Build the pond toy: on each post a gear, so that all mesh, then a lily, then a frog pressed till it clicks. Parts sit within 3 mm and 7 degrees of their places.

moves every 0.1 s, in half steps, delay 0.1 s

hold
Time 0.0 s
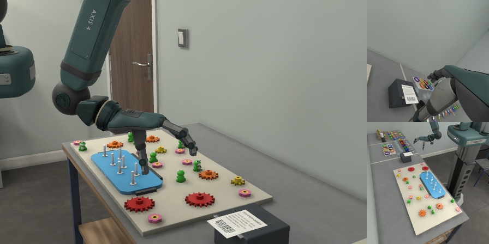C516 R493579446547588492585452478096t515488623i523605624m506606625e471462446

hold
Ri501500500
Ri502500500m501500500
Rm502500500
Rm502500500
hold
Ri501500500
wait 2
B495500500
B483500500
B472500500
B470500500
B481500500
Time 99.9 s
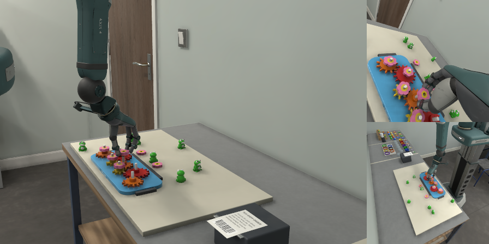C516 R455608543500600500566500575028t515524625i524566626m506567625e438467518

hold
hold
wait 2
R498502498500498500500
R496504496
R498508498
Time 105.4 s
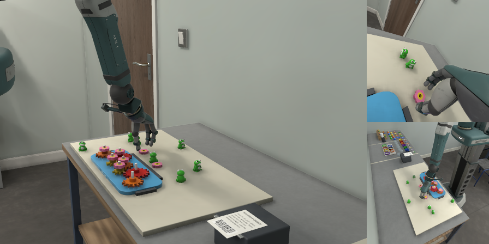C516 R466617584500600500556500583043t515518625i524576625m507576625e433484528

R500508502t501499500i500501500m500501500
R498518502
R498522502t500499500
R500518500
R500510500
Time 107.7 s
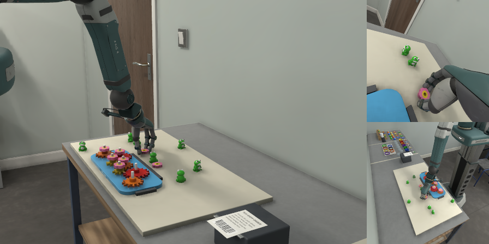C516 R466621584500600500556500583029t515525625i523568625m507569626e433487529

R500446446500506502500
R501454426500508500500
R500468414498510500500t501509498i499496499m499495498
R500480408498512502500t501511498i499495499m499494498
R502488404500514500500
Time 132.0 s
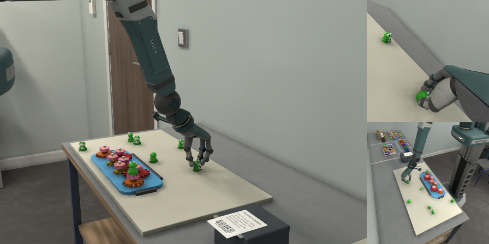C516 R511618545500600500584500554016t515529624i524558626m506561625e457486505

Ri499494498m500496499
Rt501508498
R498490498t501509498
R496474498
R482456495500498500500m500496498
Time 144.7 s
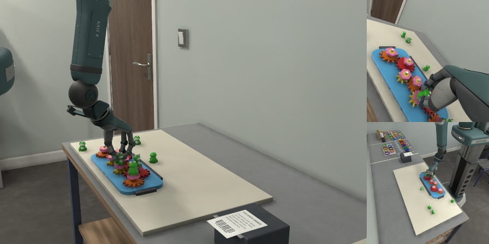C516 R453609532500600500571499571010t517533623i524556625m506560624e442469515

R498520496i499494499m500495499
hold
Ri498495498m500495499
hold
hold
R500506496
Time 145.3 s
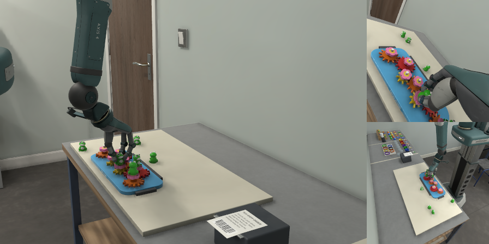C516 R453610532501600501571499571009t518533623i523555624m506558623e442470516

R500494498
R502494500
hold
R500496498
hold
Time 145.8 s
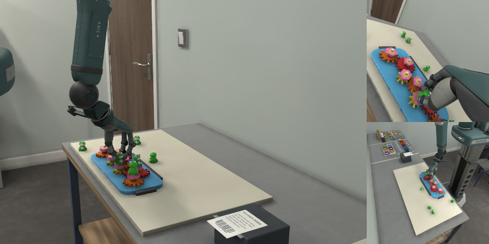C516 R453609532500600500571500571009t518532624i523555624m506558624e442469515

Rt499509497i499496499m500496499
Rt500503499i500499499m500499499
R500498498t500499500i500501500m500501500
Rt500497500i500503500m500503500
R500498500t499495500i500505500m500505500
R500494500t498486500i501513500m500515501
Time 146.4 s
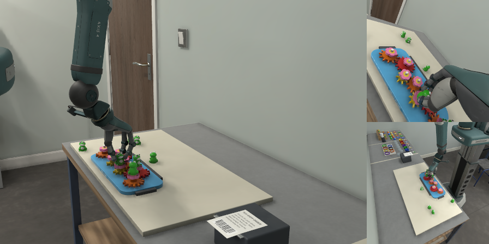C516 R453609532500600500571500571015t518530624i523558625m506561624e442468515

R500488500t497487500i500517500m500513501
R502476502t498494501i500512501
R506462508t499500500
R523460529500498500500
R540466554t499501500
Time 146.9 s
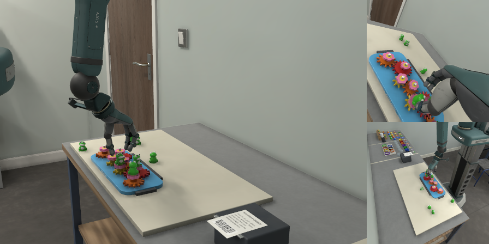C516 R454602534500600500571500571040t516519624i524574626m506574625e440463514

R555484572500496500500
R564500581
R564516581500498500500
R557528576500498500500
R545544560500498500500
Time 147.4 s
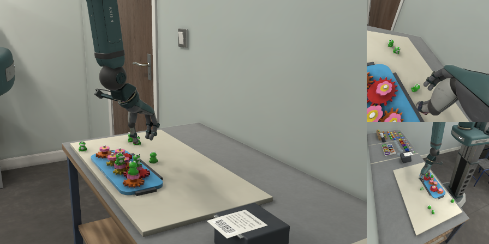C516 R470602554500600500569500573040t515519624i524574626m506574625e438462515

R532554543
R517544521
R504526506
R500512500
hold
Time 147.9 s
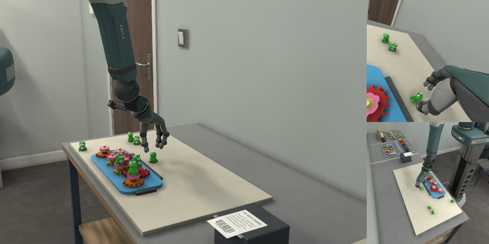C516 R476612562499600500568501573040t515519624i524574626m506574625e441475519

R500500498
hold
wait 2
R500514500t500505500i500494500m500496500
R500528500
R500528500t500505500i500494500m500496500
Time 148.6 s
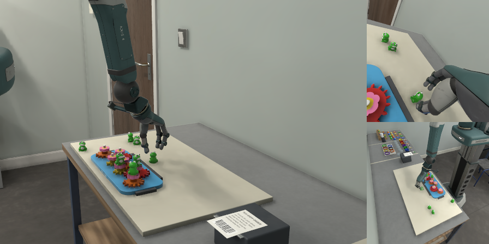C516 R476613562500600500568500573038t515520624i524573626m506574625e441476519

R500520500t500505500i500494500m500496500
R500512498t500504500i500494500m500496500
R500506498t500504500i500494500m500496500
R500502500t500505500i500494500m501496500
Rt500505500i500494500m501496500
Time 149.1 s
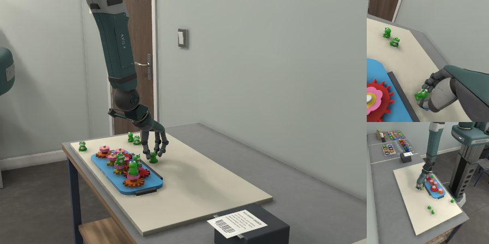C516 R476618562500600500568500573022t515528625i524563626m506567625e442481520

Rt500500499i500498499m500496500
Rt500499499m500495500
Rm500495500
Rm500495500
Ri500501500m499500500
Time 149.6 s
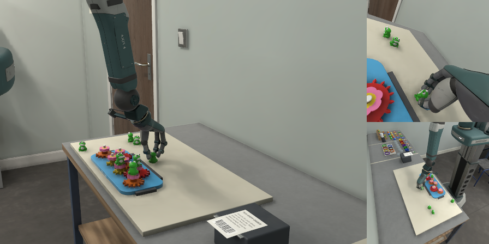C516 R476618562500600500568500573017t515528624i524560625m507560625e442481520

Rt501505499i499499500m500499499
Rt501509498i499497499m500498498
Rt501511498i499495499m500496498
R500488498
R498470496t500507499
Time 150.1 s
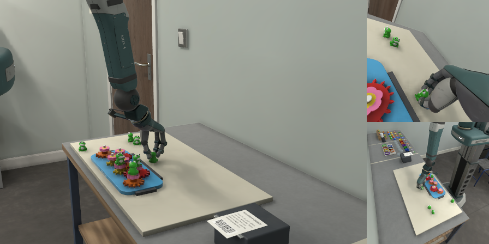C516 R476618562500600500568500573014t515530624i524560625m506559625e442481520

R485450487t500505499m500497499
R467436471500498500500
R446442456
R429466441500498500500t500507498m500496499
R429486439500496500500t501508498
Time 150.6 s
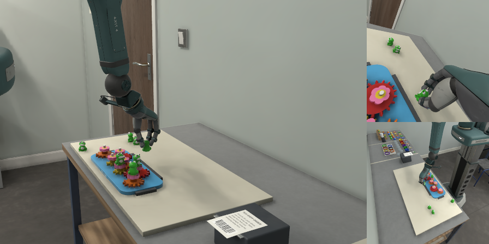C516 R469605556500600500568500574014t515530624i524560625m507559625e439467517

R438498447t501509497i499495498
R454502462t501510497i499494498m499495498
R475504479t501508498i499495498
R490502492t500506499i500496499m500496499
hold
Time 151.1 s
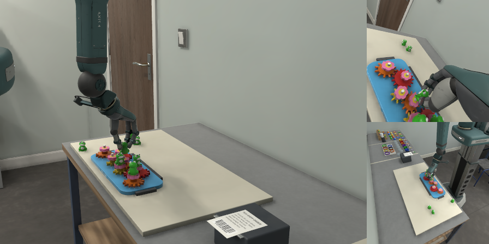C516 R455604543500600501566499575013t515530624i524559625m506559625e437463517

Rm500497499
Rt501507498
hold
hold
R498504498
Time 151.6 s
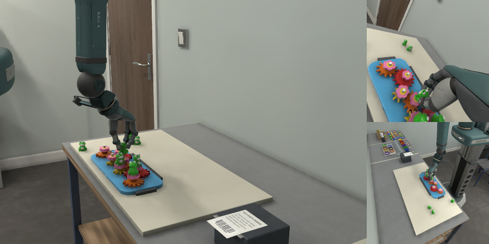C516 R454604543500600500566500575014t514530624i524559625m506558625e437463517

R498508498
R498512498
R500514500
hold
R500502500
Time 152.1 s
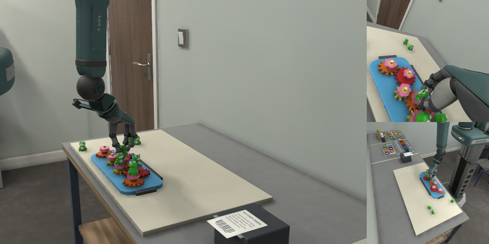C516 R454606543500600500566500575014t514530624i524559625m506558625e437465518

hold
hold
hold
R500514500t501508498i499495498m500496498
R502526500t501510498i498494498m500495498
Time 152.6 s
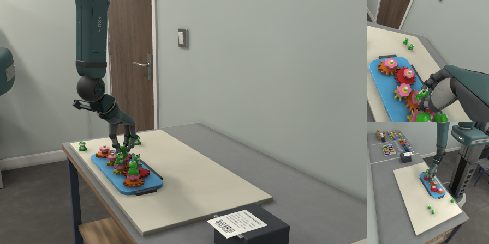C516 R454607543500600500566500575014t514530624i524559625m506558625e437466518

R502526500
R500520500t501509498m500494498
R498520498t502512497i499495499
Rt502514496m500494498
R498520498i499495498
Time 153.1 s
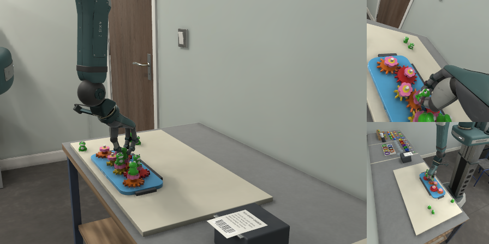C516 R455609544501600501566499575010t515531624i523557624m506557624e438469519

hold
R498518498
R500506498
R500494500
R500492502
hold
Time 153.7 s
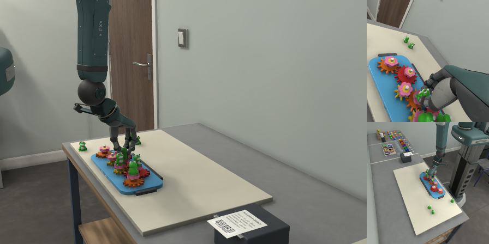C516 R455609543500600500566500575010t515532624i524557625m507558625e438468519

hold
R500496500
Rt501510497i499495498m499495497
R500498500t500503499i500498499m500498499
Rt500499500i500501500m500501500
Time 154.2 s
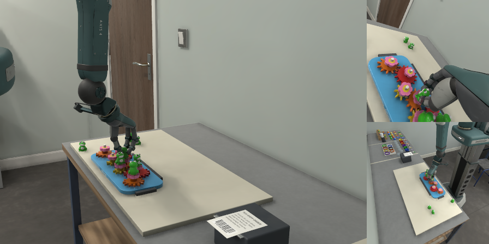C516 R455609543500600500566500575010t515532624i524558625m506558625e438468519

Rt500497500i500503500m500504500
R500496500t500496500i500506500m500506500
R500494500t500486500i500516500m500515500
R500490500t500486500i500513501
R500480500t500493500
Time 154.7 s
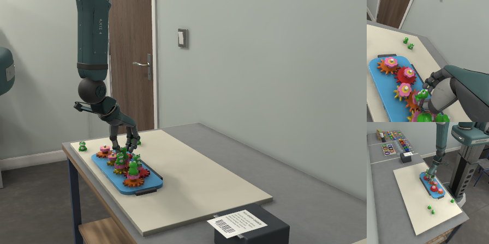C516 R455608544500600500566500575032t515522624i524569625m506569625e438467518

R500470502498498500500t500500501
R499470518498496500500
R500478540500494500500t500501500
R503490568500490500500
R504498590500488500500
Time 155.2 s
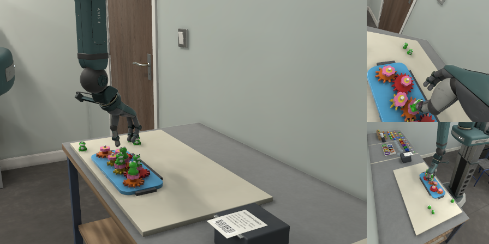C516 R455601550500600500563500577040t515519625i524574626m506574625e435461518

R502500600500486500500
R502498602500486500500
R502498602500488500500
R500502600502490500500
R502504600502490500500
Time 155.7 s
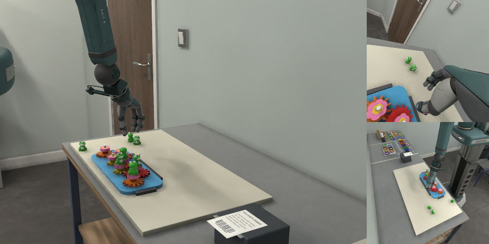C516 R456601577500600499553501585040t515519624i524574626m506574625e428465524

R502508598502490500500
R502514596502492500500
R500522590502492500500
R501534574500494500500
R500540552500496500500
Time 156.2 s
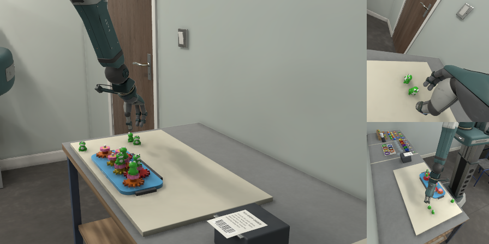C516 R456606603500600499546501589040t515519624i524574626m506574625e424477532

R499532528
R498522510
hold
R500502500
hold
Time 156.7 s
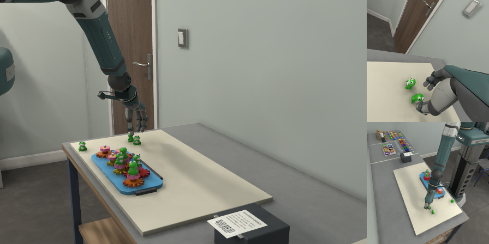C516 R457612608500600500545501589040t515519624i524574626m506574625e424488535

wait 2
R502514498t500505500i500494500m500496501
R502528498
R500528500502500500500t500505500i499494500m500495500
R500520500t500504500i499494500m500494500
R500514498t500504500i500494500m500494500
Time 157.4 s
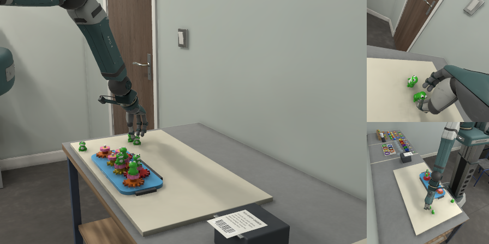C516 R457616608500600500545500589031t515523624i524568626m506570626e424492535

R500504500500500500500t500504500i500494500m500495500
R500500500t500504500i500494500m500494500
Rt500505500i500494500m500494500
Rt500505500i500493500m500494500
Rt500501499i500497499m500498499
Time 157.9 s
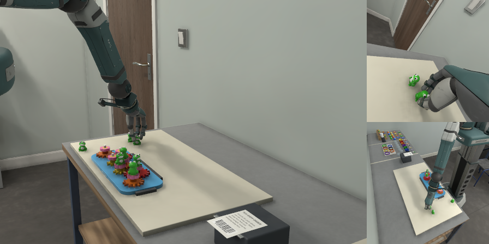C516 R457618608500600500545500589016t516529625i524559626m506561626e424494535

Rt500505498i499497498m500498498
Rt500510497i499497498m500497498
Rt501513497i499496498m500496498
Rt501511497
Ri499495498m499495498
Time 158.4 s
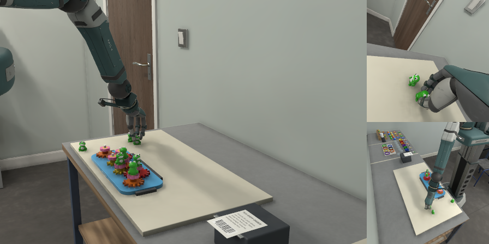C516 R457618608500600500545500589014t515530624i524557625m507560625e424494535

hold
R500490498t501510498
R500474494
R497456478
R490446452500502500500
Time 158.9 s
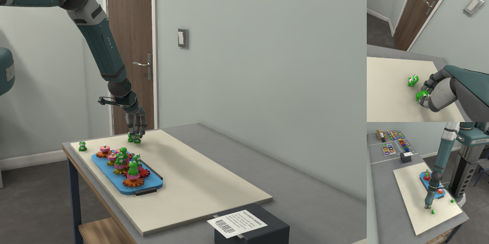C516 R457616608500600500545500589013t515530624i524557625m506559625e424491535

R485450429500504500500
R482464413500504500500
R480476405498506500500
R480486403498506502500
R480494401498506500500
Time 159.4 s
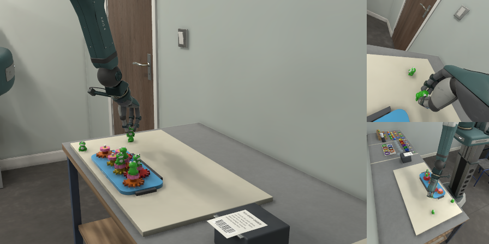C516 R453604588501600501548499588013t515530624i524557625m506559625e425471530

R480498399498508500500
R480500399498508502500
R480502399498508500500
R482502411500508500500
R485502427500508500500
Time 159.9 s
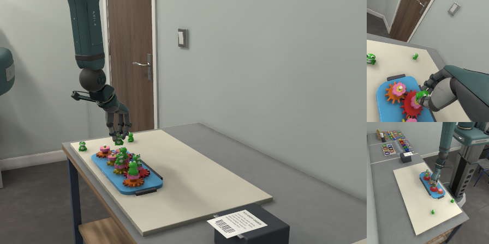C516 R447603561500600500554500584013t515530624i524557625m506559625e428463524

R492504448
R497504470498502500500
R499502488
R500500496
hold
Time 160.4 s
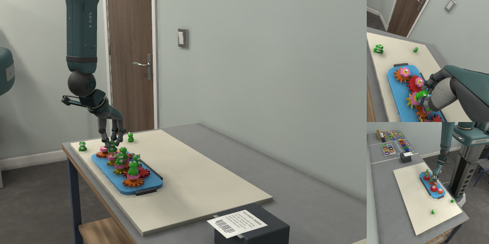C516 R445604549500600500558500582013t515530624i524557625m506559625e430463522

hold
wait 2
R502504500
R502510500500502500500
R500514500
R500514500
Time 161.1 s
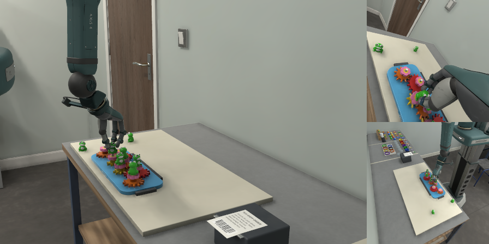C516 R445605549500600500558500581013t515530624i524557625m506559625e431464522

R500508500500500500500
hold
hold
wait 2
R500512500t502514496i498493498m500494498
R500524500t502515495i498492497
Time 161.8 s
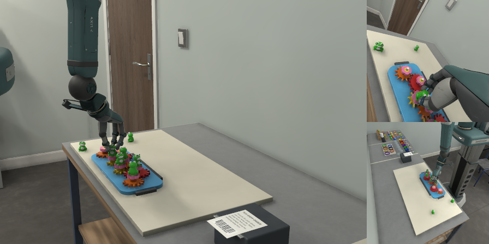C516 R445607549500600500558500581013t515530624i524557625m506559625e431466523

R500524500t501515495i498491497m500493497
R500522498m500493497
hold
R498520496
hold
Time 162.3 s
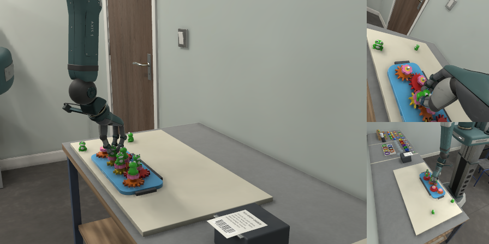C516 R445609549501600501558499581009t515532623i523555624m506558624e432469524

hold
R500506498
R502494500
R502494500
R500494500
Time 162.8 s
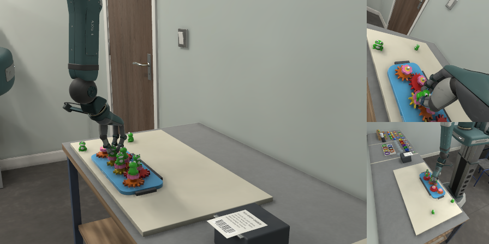C516 R445609549500600500558500581010t515532624i523555625m506558625e432468524

hold
hold
R500498500t501511497i499495499m500495498
Rt500504499i500498499m500498499
Rt500499500i500501500m500501500
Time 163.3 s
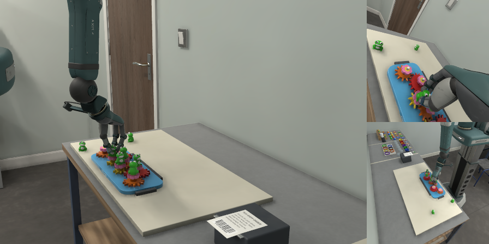C516 R445609549500600500558500581009t515532624i523555625m506557625e432468524

Rt500496500i500504500m500504500
R500494500t500495500i500506500m500506500
R500488500t501486500i500517500m500515500
R500476500t501486500i500516501
R500466506t500492500
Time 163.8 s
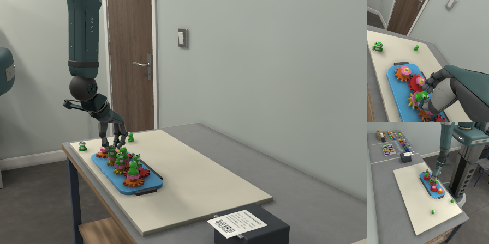C516 R445607550500600500558500581032t515521624i524567625m506568625e431466523

R503462532500496500500t500501500m500504500
R505464560500492500500
R506478584500490500500
R506492598500488500500
R506500604500488500500
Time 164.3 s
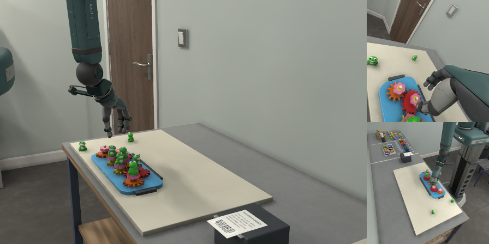C516 R446599564500600500553500585040t515519624i524574626m506575625e426459522

R506500604500490500500
R506500602500492500500
R506500602502492500500
R506506602502492500500
R506512600502492500500
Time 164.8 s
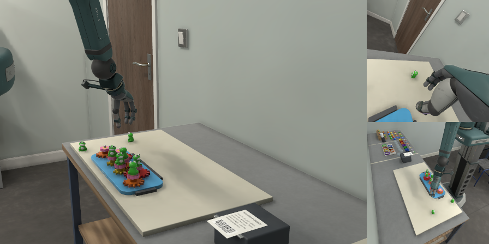C516 R448599592500600500545500589040t515519624i524574626m506575625e422466529

R506520594502494500500
R506530588502494500500
R503542570
R502550548502498500500
R501540524
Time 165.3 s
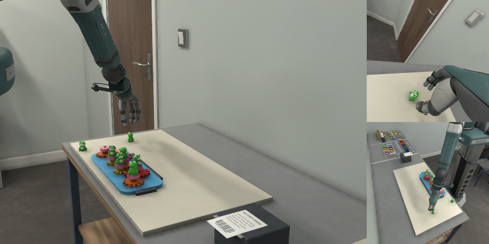C516 R450607615499600500540501591040t515519624i524574626m506575625e420484536

R500524506
R500510500
hold
hold
hold
hold
